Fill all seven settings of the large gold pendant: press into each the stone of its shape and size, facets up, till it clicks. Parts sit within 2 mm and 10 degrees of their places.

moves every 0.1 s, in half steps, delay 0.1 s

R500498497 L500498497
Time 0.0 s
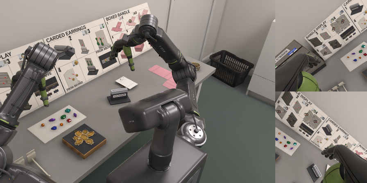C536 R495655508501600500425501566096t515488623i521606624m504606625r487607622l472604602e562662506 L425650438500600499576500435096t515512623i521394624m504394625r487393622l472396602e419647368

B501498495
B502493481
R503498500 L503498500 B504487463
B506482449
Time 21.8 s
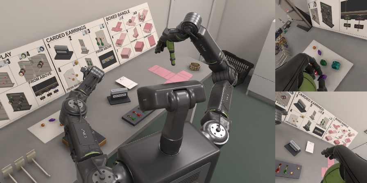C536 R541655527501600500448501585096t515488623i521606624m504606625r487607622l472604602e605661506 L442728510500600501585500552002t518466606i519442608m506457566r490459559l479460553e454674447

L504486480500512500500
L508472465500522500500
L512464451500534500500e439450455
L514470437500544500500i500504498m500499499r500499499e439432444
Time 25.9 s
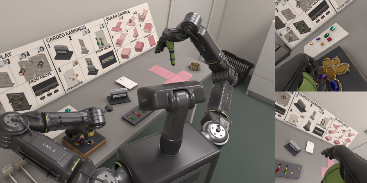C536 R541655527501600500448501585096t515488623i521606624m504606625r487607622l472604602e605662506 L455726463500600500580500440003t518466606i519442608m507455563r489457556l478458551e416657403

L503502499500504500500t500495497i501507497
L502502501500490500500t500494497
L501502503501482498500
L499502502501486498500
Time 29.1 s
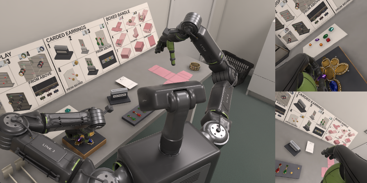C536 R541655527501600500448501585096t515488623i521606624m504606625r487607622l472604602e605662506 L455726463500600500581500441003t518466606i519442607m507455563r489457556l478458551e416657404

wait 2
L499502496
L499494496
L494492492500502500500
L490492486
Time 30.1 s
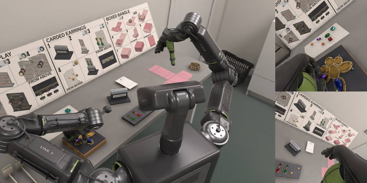C536 R541655527501600500448501585096t515488623i521606624m504606625r487607622l472604602e605662506 L454725461500600500580500441003t518466606i519442608m507455563r489457556l478458551e415657401

hold
hold
L499502496500502500500
L499504496500504500500
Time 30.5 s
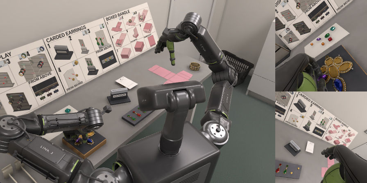C536 R541655527501600500448501585096t515488623i521606624m504606625r487607622l472604602e605662506 L454725461500600500580500440003t518466606i519442608m507455563r489457556l478458551e415657401

L499508497e500502500
L499512497e501500503
L501508498
hold
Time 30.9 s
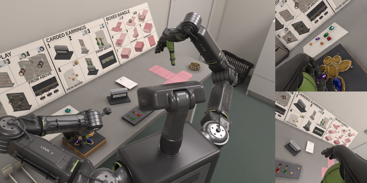C536 R541655527501600500448501585096t515488623i521606624m504606625r487607622l472604602e605662506 L453727461500600500579500439003t518466606i519442608m507455563r489457556l478458551e415657401

hold
L499502497t500495498i501505498
L499498497t500498499i500502499
Lt500501500i500499500
L499496497t500503500i500497500
L499488496i500497500
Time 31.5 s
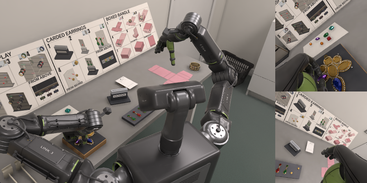C536 R541655527501600500448501585096t515488623i521606624m504606625r487607622l472604602e605662506 L453727461500600500579500439004t518467606i519441607m507455563r489457556l478458551e415657400

L501482496i500497500m500500501
L509486491t500499500m500501505r500502504l500501501
L515492486i499499500m500502507r500501503l501502505
L509504491i499499500m500502508r501502507l500501504
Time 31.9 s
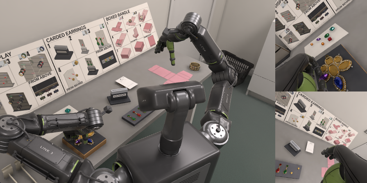C536 R541655527501600500448501585096t515488623i521606624m504606625r487607622l472604602e605662506 L455724460500600500579500439007t518469606i519439607m507456566r489458558l478459552e415656400

L504512495m500500506l500501503
Lt499500500m500499504r500500504l501502503
L501504498m500500502r500500502l501502503
Li500500502m500500501r500500502
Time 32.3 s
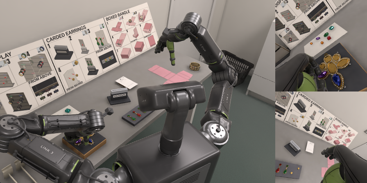C536 R541655527501600500448501585096t515488623i521606624m504606625r487607622l472604602e605662506 L455725459500600500579500439006t518468606i518438607m507456573r490459564l479461556e415657401

Ll500500501
L501502496t500504500i499495502l500499501
L501494496i499494502
L501484498i499494502m500500501l500499501
L494482506500496500500
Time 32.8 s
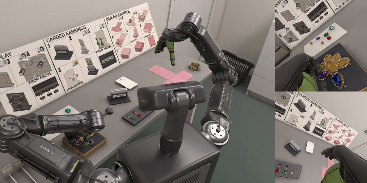C536 R541655527501600500448501585096t515488623i521606624m504606625r487607622l472604602e605662506 L455725459500600500579500439010t517471606i518436608m507457574r490460565l479461559e415656401

L487486515500490500500i500500499r500500501
L475490532500482500500i500502499
L460494550500472500500e510498527
L446496566500462500500i500501500e516498539
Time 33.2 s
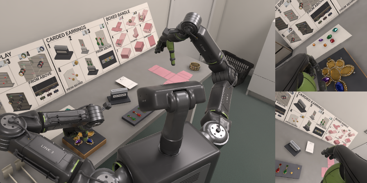C536 R541655527501600500448501585096t515488623i521606624m504606625r487607622l472604602e605662506 L452722463500600500584500446012t517472606i517433608m507457574r490460566l478461559e416655402

L437500574500456500500e522504549
L437514576502454501500e523516556
L440528573502456501500e526526561
L448534563502462501500e525530557
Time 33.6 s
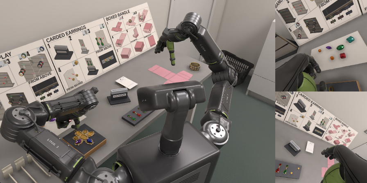C536 R541655527501600500448501585096t515488623i521606624m504606625r487607622l472604602e605662506 L439723480500600499597499475012t517472606i517434608m507457574r490460566l478461559e421657412

L458532549502470501500
L473522531502480501500
L484514518502488501500
L492516506502494501500
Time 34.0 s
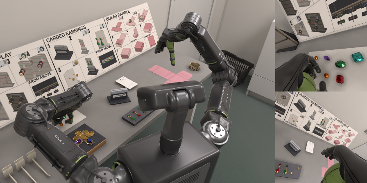C536 R541655527501600500448501585096t515488623i521606624m504606625r487607622l472604602e605662506 L430730491501600499600499498012t517472606i517434608m507457574r490460566l478461559e425663422

L498518499
L501514498
hold
L499500497
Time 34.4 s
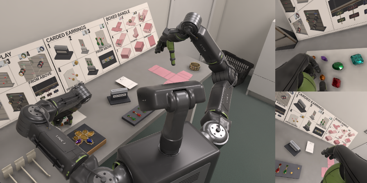C536 R541655527501600500448501585096t515488623i521606624m504606625r487607622l472604602e605662506 L429734492500600500600500501012t517472606i517434608m507457574r490460566l478461559e426665424

hold
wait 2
Lt500495500i501505500
hold
L499498497i500505500
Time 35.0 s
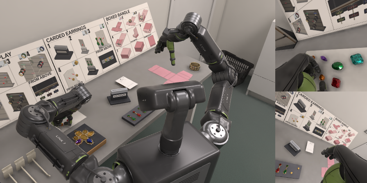C536 R541655527501600500448501585096t515488623i521606624m504606625r487607622l472604602e605662506 L429734492500600500600500501009t517470607i518436608m507457574r490460566l478461559e426665424

Li500505500
Lt500499500i500505500
Lt500502500i501505500
Lt500501499i500501499
